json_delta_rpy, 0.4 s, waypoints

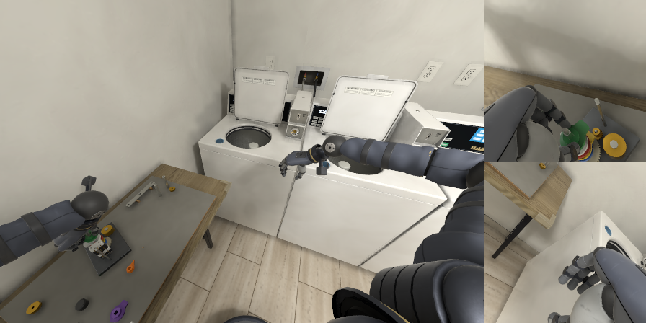R 518 -398 1014, 11 -7 -99, 73 68 3, 39, tips 15 19 125, 21 74 126, 4 74 125, -12 74 122, -28 76 110. L 546 365 972, 25 5 -97, 12 -99 -2, 10, tips 16 -30 124, 15 -65 126, 7 -45 63, -10 -42 57, -22 -41 52. Base. Camera 130 -30 1510, 71 -27 -65, -35 -94 0

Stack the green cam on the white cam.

{"right": {"position": {"x": -0.1, "y": 0.0, "z": 0.0}, "thumb": {"thumb_x": 0.1, "thumb_y": 0.0, "thumb_z": 0.3}, "index": {"index_x": 0.0, "index_y": 0.7, "index_z": 0.0}, "middle": {"middle_x": 0.0, "middle_y": 0.1, "middle_z": 0.0}, "ring": {"ring_x": 0.1, "ring_y": -0.3, "ring_z": -0.1}, "little": {"little_x": 0.0, "little_y": 0.2, "little_z": 0.0}}, "left": {"position": {"x": -0.1, "y": -0.2, "z": -4.1}, "grip": 0.00, "thumb": {"thumb_x": 0.6, "thumb_y": -7.2, "thumb_z": -1.9}, "index": {"index_x": 1.1, "index_y": 8.0, "index_z": -2.0}, "middle": {"middle_x": 0.0, "middle_y": -0.1, "middle_z": 0.2}, "ring": {"ring_x": -0.1, "ring_y": -0.2, "ring_z": -0.1}, "little": {"little_x": 0.2, "little_y": -0.1, "little_z": -0.4}}}
